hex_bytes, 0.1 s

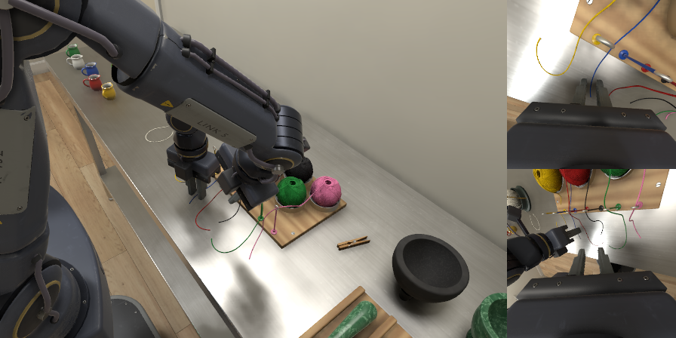R -30 472 446, -31 87 39, 53 50 -69, 23. L -116 597 559, 0 100 -1, 86 0 -51, 18. Camera 609, 2 68 73, 100 -3 0

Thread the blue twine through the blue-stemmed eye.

800800800800800800C95800800800800800800DC4
